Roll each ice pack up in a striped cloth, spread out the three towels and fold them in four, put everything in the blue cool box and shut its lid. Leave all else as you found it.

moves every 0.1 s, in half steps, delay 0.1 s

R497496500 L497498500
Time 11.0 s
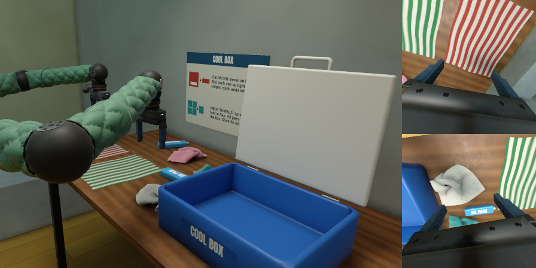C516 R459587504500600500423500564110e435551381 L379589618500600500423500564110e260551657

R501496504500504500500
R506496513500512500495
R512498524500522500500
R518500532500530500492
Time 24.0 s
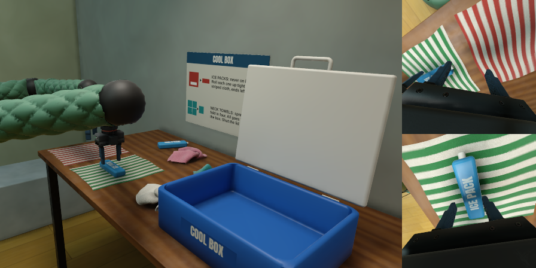C516 R409623549500600500576500565060e450537433 L378606581500600500501500600078e276560652

R493498458500500500497 L491518453500536500494
R493498456 L490518455500534500500
R492496451500500500497e493512461 L492520457500534500495
R492496451e493510456 L493520458500534500500
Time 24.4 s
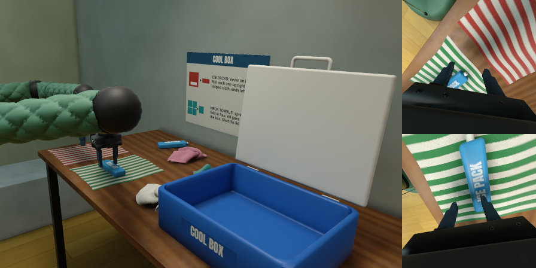C516 R408623540500600501576499565054e449539424 L377610571500600500527500596066e280563651

R491496453500500500497e492512460 L493520461500536500494
R490498455 L493522464499536498500
R492498460498500501497 L491524468499534498494e515516493
R491498465 L492526472500532500500
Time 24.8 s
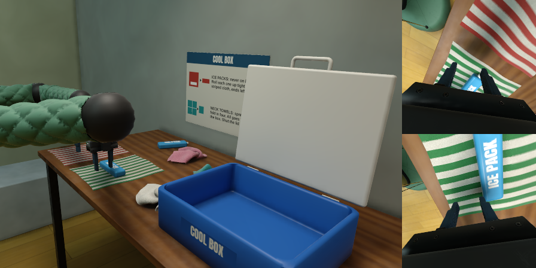C516 R407623530500600501576499565048e447542413 L376615562500600500551500586055e285567649

R489500469 L492528475500530500497
R489508475 L493534477500524500500
R490518479499500498496 L493536480500516500496
R490530482 L493542482500514500500
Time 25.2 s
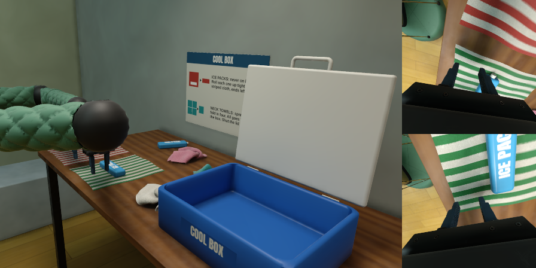C516 R405624524499600501576500565045e446544407 L375622557500600500568500573046e287570647

R491536484 L494544487500512500500
R494532487 L495536491500508500500
R494524490 L495526494500506500500
R495510497 L496512495
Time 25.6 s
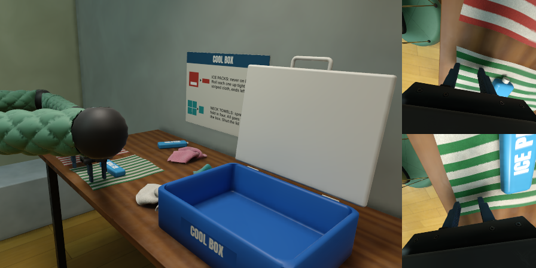C516 R404631520500600500576500565041e446548405 L374631554500600500574500567042e289575646

L496502498499502498497
L497496500499500498497
hold
hold
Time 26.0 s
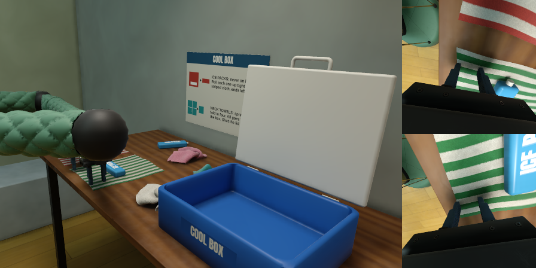C516 R404633520500600500576500565041e446549405 L374633554500600499575500566039e288576646

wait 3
L497496500
hold
L497496500
hold
hold
R497498500 L497498500
R497500500 L497500500
R497502500 L497502500
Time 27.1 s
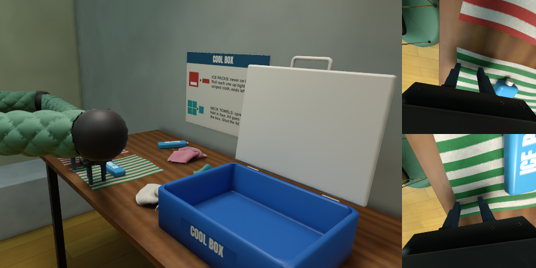C516 R404633520500600500576500565041e446549405 L374633553500600499575500566039e288576646

R499504498 L497502500
R499502498 L497502500
R497502500 L497504500
R497502500 L497504500
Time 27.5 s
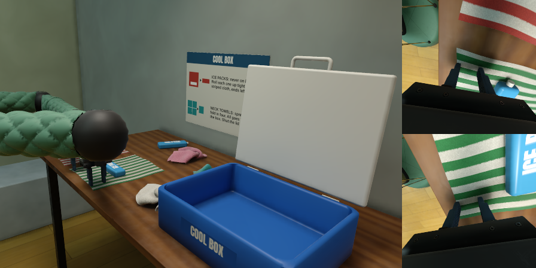C516 R404634520500600500576500565041e446549405 L374634554500600499575500566039e288577646

R497502500 L497502500
R497502500 L499502498
L499504498
hold
hold
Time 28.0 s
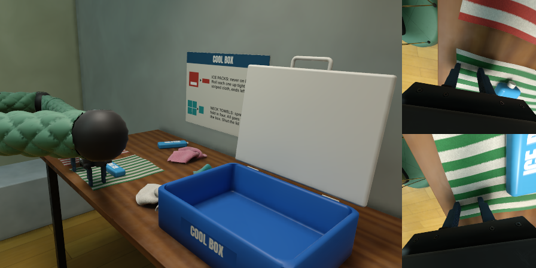C516 R404634520500600500576500565041e446549405 L374635553500600500575500566039e288578646

hold
L497502500
R498502501500500500492 L498502501502500499494
R500502503 L501502502
R503500503502500499490 L503502503500500500494
R503500503502500499496 L501502504
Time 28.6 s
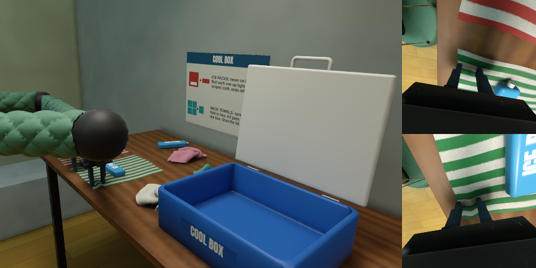C516 R404634520500600500576500565031e446549406 L374635554500600500575500566029e289577646

R503502503500500500490 L501502504500500500495
R504502505500500500494 L501502504
R504502505502500499497 L503502503502500499494
R504500505 L504502505
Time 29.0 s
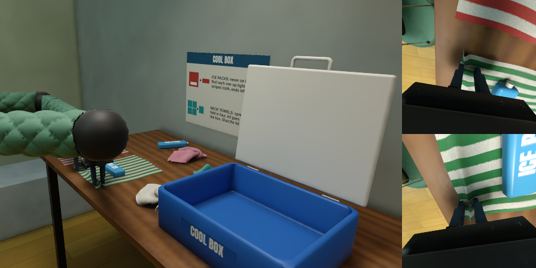C516 R405634521500600500576500565021e446549406 L375635554500600500575500566019e289577646

R503502503500500500490 L504502505500500500494
R503502503500500500490 L501502504
R503502503500500500497 L501502504500500500495
R504502505 L501502504
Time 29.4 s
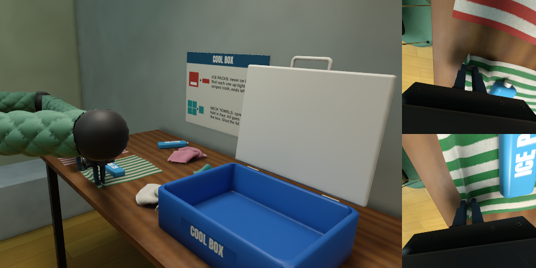C516 R406634522500600500576500565013e446549406 L376635555500600500575500566012e289577646

R504502505502500499493 L501502504502500499494
R503502503 L502502506502500499494
R501502502 L502502506
R503502503 L502502506
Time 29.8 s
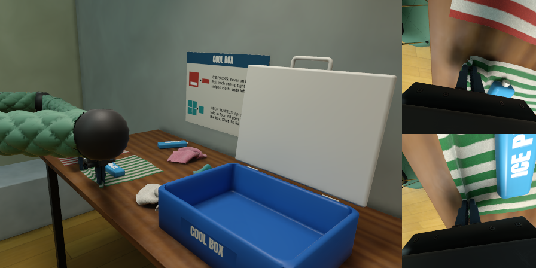C516 R407634522500600501576500565005e446549407 L377635556500600500575500566008e289577646

R503502503 L501502504
hold
hold
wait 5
R500496500498500501500 L498498501498500501500
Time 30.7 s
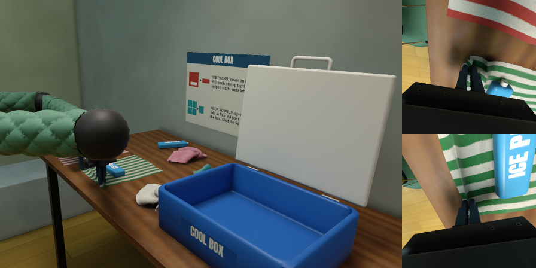C516 R407634523500600501576500565005e447549407 L377635556500600500575500566008e289577646

R501490502495500504500 L500490503497500503500
R503480503494500505495 L502480506494500505500
R504472505492500507500 L504474507494500508500
R505468506491498508500 L505472509492500509500
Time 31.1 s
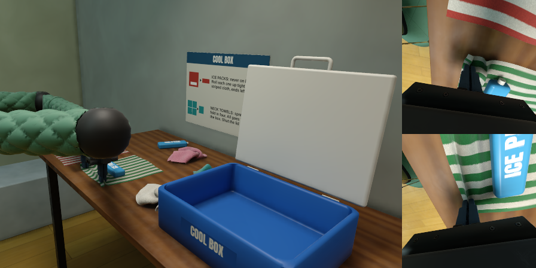C516 R408632523497600497576504565003e447548408 L378632557497600497575504566002e289577646

R507468508488500510500 L507470508491500511500
R509472511488500513500 L509470511489500512500
R510476512489500512500 L512474511488500513500
R513478512488500513500 L512478511488500513500
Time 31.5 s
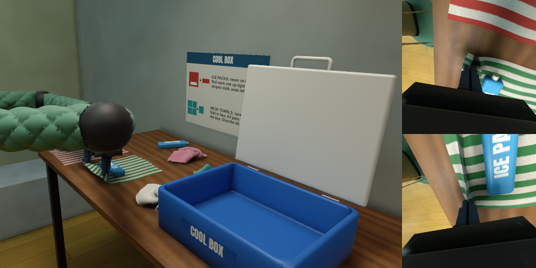C516 R410627525488599490574516565002e448546411 L380627559489599490574515565002e290576645

R513482512486500515500 L512482511486500515500
R512484514488500516500 L512484514488500516500
R512486514488500516500 L513486515488500516500
R515486514485500516500e508488546 L515486514486500515500
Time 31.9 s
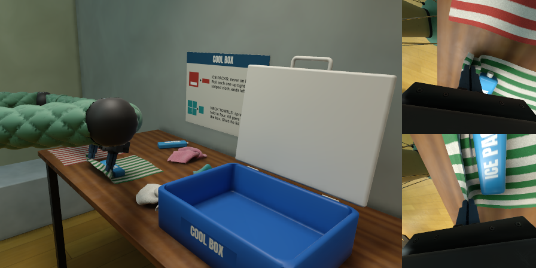C516 R413623528478596481572529563002e449544417 L384623562478596481572530563002e292577644

R515488514485500516500 L515488514485500516500
R514488517485500516500 L516490515486500517500
R515492514485500516500 L515494514486500517500e524506485
R515494514485500516500 L513496512485500516500e525490486
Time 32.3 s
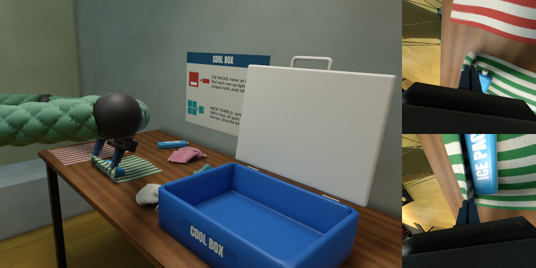C516 R417621531466589471568545559002e450542424 L387621565466590471567545559002e295579642

R513498512486500517500 L512498514485500516500e524482488
R512500514486500517500 L513498515485500516500e528490484
R513502512485500516500 L513502515486500517495e525492483
R512504514485500516500 L513506512488500516500e533490480
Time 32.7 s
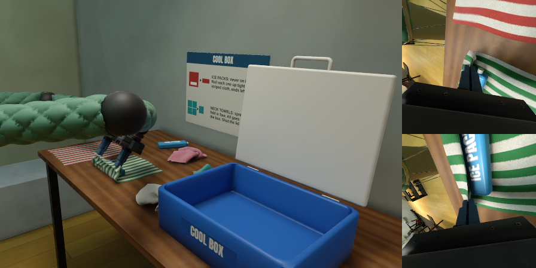C516 R420622534456581462561559553002e451543432 L391622568456581461561559553002e298576640

R510506512486500515500 L512506511486500515500e528500481
R511506509489500512500 L509506511489500512500
R507504508492500509500 L505504509492500509500
hold
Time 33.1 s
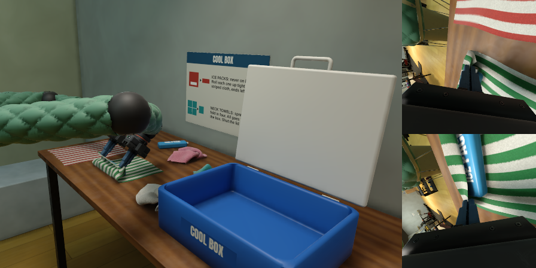C516 R423624537448572454554569547002e452544440 L394624571448572455554569547002e302575638

R498498501498500501500 L499498498498500501500
hold
hold
hold
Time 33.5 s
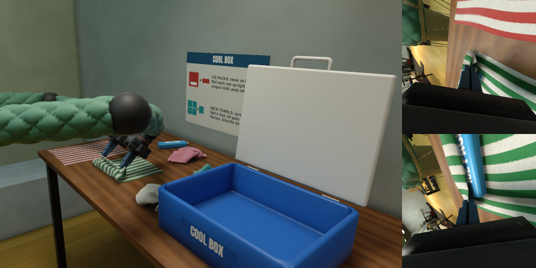C516 R424624537447571454553571546003e452545442 L394624571447571454553571547002e303576637

hold
hold
R499498498
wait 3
R500496503498500501500 L500496503498500501500
R502494506497500503500 L502496506497500503500
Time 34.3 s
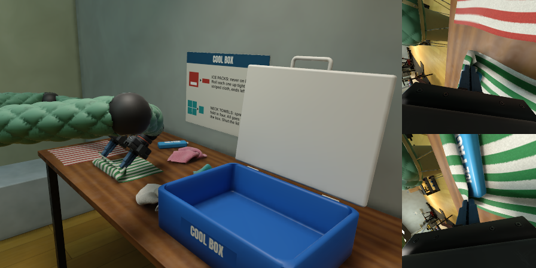C516 R424624537447571454553571546003e452545442 L394624571447571454553571547002e303576637

R508494509497500503500 L508496509495500504500e519500486
R509494511495500504510 L512496511495500504510e521492484
R509496511495500504504 L513496512497500503505e522498483
R512496511497500503509 L510498512498500504510e524504482
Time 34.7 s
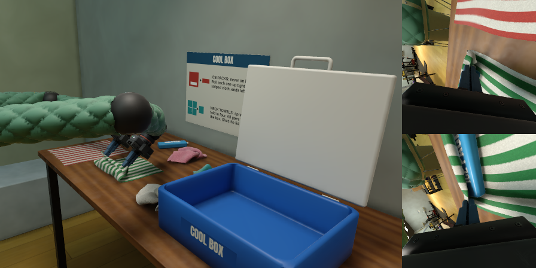C516 R426624539445568452551574544004e453545445 L396624573445568451551574544003e305575636

R513496512 L510498512e524506482
R512498514500498500505 L512496511500500500507
R512498514 L513496512e518500484
R512496514502500499503 L512498514502500499503e522492483
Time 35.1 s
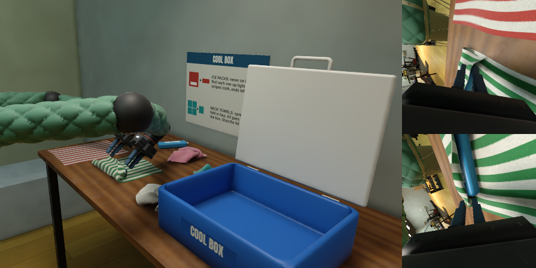C516 R429624542444567451550574544016e453545448 L399624576444567451550575544016e307574634

R513496512 L512498514503500497500e521492484
R513496512503500497503 L513496512502500496503e522500483
R512496514 L513494512e518500484
R512494514502500496500 L512494514503500497500e524502482
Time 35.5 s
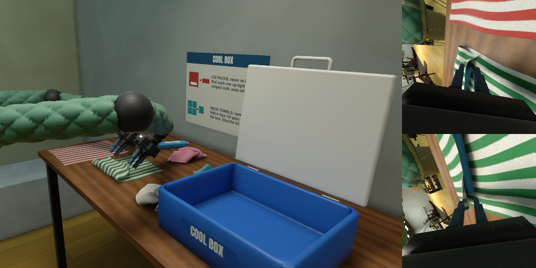C516 R432624545445568452551573545022e453545451 L403624579445568452551573545022e309572633

R509496511 L509498511e520510483
R507492508 L505494506e517506486
hold
L498496501
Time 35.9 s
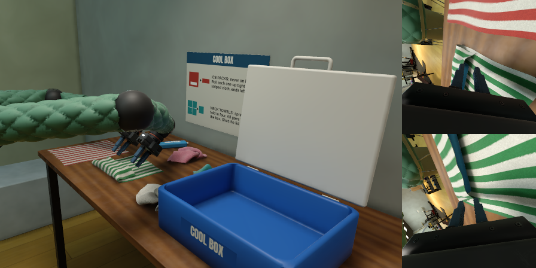C516 R435624547446569452552572545022e453545453 L405624581445569452552572546022e311571632

hold
hold
R504496505506500495503 L503496503505500493503
R511494509511500488506 L509496508509500487506
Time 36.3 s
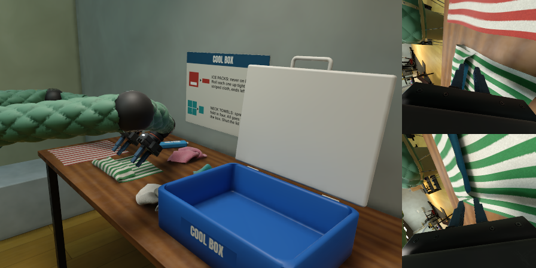C516 R435623547446569452552572546022e453545453 L405623581446569453552572546022e311570632

R516494512516500481500e498488501 L516494512514500483500
R520496514520500477503 L522494516519500479503
R523496517522500476500 L523496517522500476500
R524496519522500476503 L524498519522500473503
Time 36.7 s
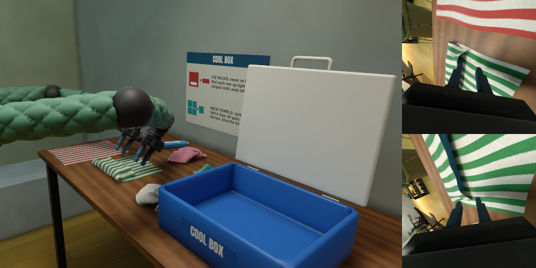C516 R439623550456581462561558554031e452542450 L409623584456581461561559553031e310566633

R523498520523500475500 L524498519522500473500e502478499
R521500519522500473500 L521500519522500473500e500478500
R523500517520500475500 L520500520522500476500e502484499
R521500519522500476504 L520502520522500476504e502488499
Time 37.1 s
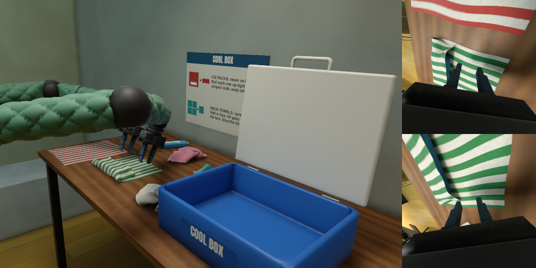C516 R444623554472593476570537561034e452540445 L415623588472593475570537561034e308560634

R521510519520500477500 L521510519520500477500e499492498
R519520518520500477500 L521518519520500477500e503498497
R520530520520500477500 L520530520520500477500e502504499
R519532518519500479500 L519532518517500477500
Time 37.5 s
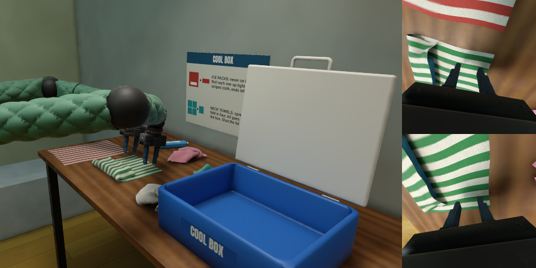C516 R449627558488599490574515565038e452540441 L420627592488599490574516565038e306556635

R513528515516500481500 L515528514516500481500
R509520511512500487503 L509522511512500487500
R504508505508500493500 L504510505506500492500
hold
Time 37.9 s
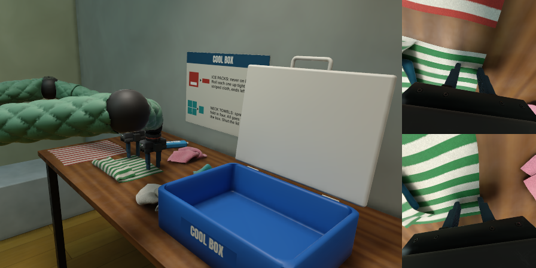C516 R452633561499600500575501566041e452542439 L423633595500600500575501566038e305556636

R497496500
hold
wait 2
R497498500 L497498500
R497500500 L497500500
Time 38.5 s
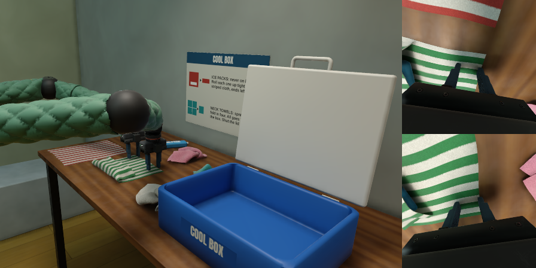C516 R453633561500600500575500566041e452543439 L423633595500600500575500566038e304556636

R497502500 L497502500
R497502500 L497504500
R497502500 L497504500
R497504500 L497502500
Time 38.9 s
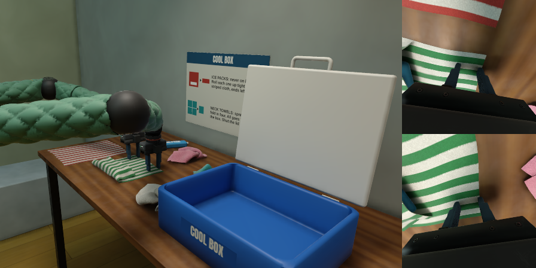C516 R452634561500600500575500566041e452543439 L423635595500600500575500566038e304557637

R499504498 L497502500
R499504498500500500497 L497504500
hold
hold
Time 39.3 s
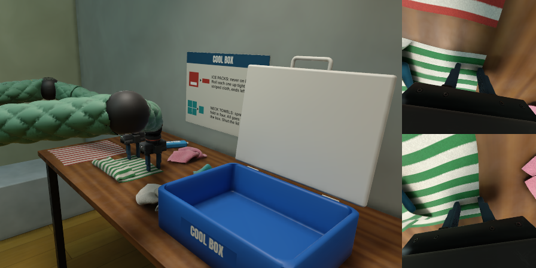C516 R452634561500600501575500566041e452543439 L423635595501600500575500566038e305557636

hold
hold
R496504498500500500495 L496504498500500500495
R495504497 L495502497
R493502495500500500494 L493502495500500500490
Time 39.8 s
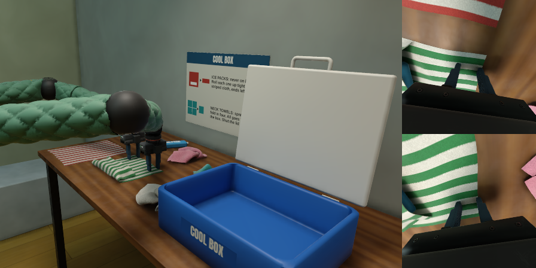C516 R453634561500600501575500566034e452543439 L423635595501600500575500566038e305557636

R492502494 L493502495
R493502495500500500495 L492502497500500500495
R492502494 L490502495
R492502494499500498495 L490502495500500500495
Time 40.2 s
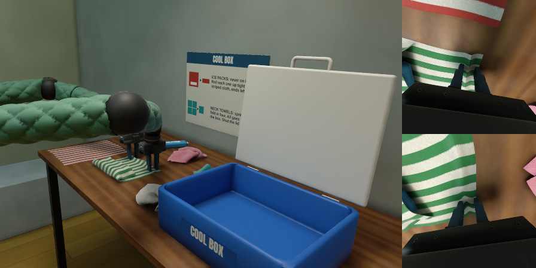C516 R452634560500600501575499566024e452543438 L422635594501600500576500565023e304557637

R492504494 L493502495
R492502497500500500494 L493502495500500500495
R492502494 L490504495
R492504494498500501496 L492502497498500501496
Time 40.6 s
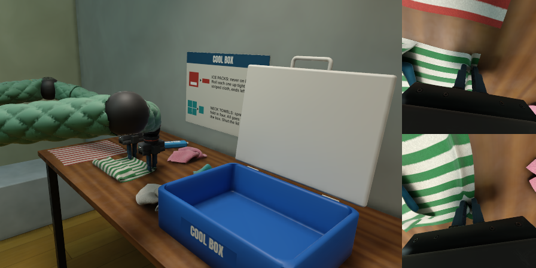C516 R451634560501600501575499566014e452543437 L421635593501600500576499565013e304557637

R492504494 L492502497
R493502495500500500497 L492504497500500500497
R492502494 L490504495
R493504495 L492502494
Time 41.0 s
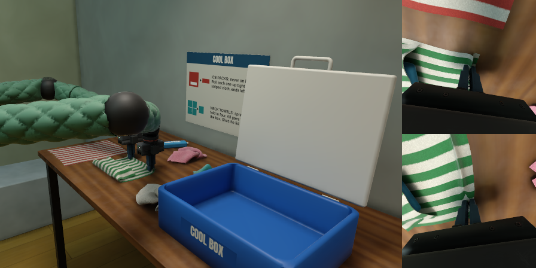C516 R450634559500600501575499566005e452544437 L421635593501600500576499565004e303557637

R493504495 L493502495
R493502495 L493502498498500501495
L493504498
R496504495
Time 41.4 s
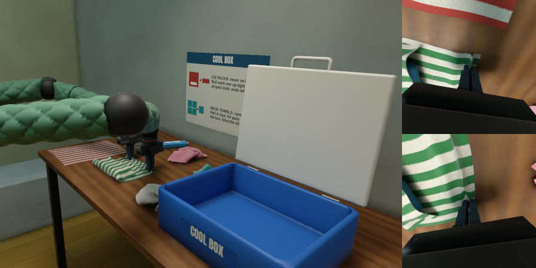C516 R449634558500600501575499566005e452544436 L420635592501600500576500565002e303557638

L496502498
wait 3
L496504498
R497502497
hold
hold
R497498497 L496500498500498500500
R496494495499500498500 L496494498502498499500
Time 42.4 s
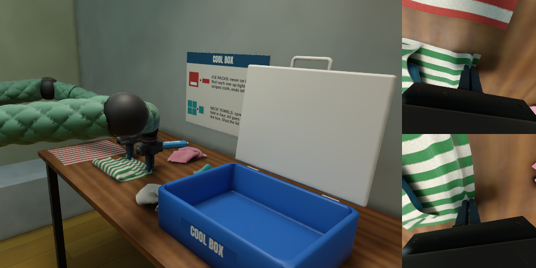C516 R449634558500600501575499566004e452544436 L420635592501600500576500565002e303557638

R493486495500502497495 L493486498503500497500
R492478494502502496500 L490478495503500497500
R491472492502500496500 L489472494505500496500
R488470492503500495500 L488470492505500496500
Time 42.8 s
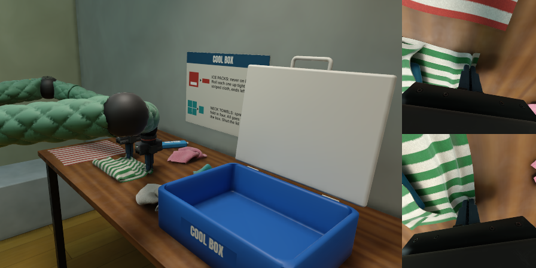C516 R449633557502600502576498565002e452543434 L419633591502600501575498566002e302556638

R482470489505500493500 L484468490505500493500
R480468483505500493500 L480466486505500493500
R477466480505500493500 L476466481506500495500e496482501
R475466480506500492500 L473468478508500493500e493476501
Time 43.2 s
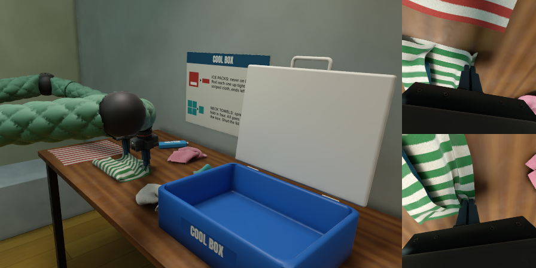C516 R446627555506600505575493565002e451542429 L416627589506600505575492566002e299551640

R473472478506500492500e496496480 L472472477506500492500
R472478477505500493500 L472478477505500493500
R470478478505500493500 L470480478506500495500
R469484477503500495500 L469484477506500495500
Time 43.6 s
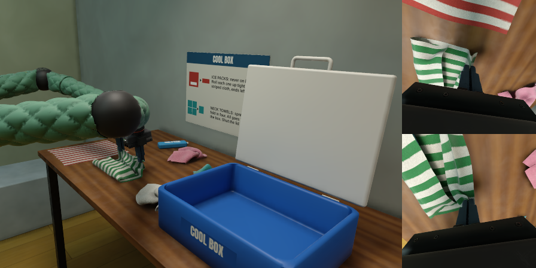C516 R440621550511599509575485565002e449541422 L411621584511599510574485565002e296545641

R469484474503500495500 L469484474506500495500
R468486472505500493500 L468486472503500495500
R468488472506500495500 L466490473505500493500
R468492475506500495500 L468492475506500495500
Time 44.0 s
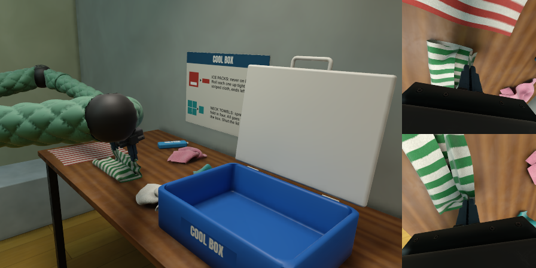C516 R434618545516598512574480564002e448542416 L405619579515598513574480565002e293542642

R468494475503500495500e497504484 L468494475505500496500
R469498474502500496500e497504484 L469498477503500497500
R469500477503500497500e497506487 L469500477503500497500e502500499
R469502477503500497500e495508485 L471502475503500497500e504500499
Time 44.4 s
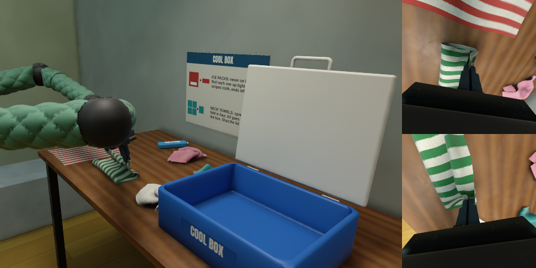C516 R428617540519597516573476564002e447543410 L399618574519597516573475564002e292540643

R471502475502500496500 L471504475503500497500e503498497
R471504475502500496500 L469506477503500497500
R473506478503500497500 L473506478502500496500
R476506481503500497500 L476506481502500496500
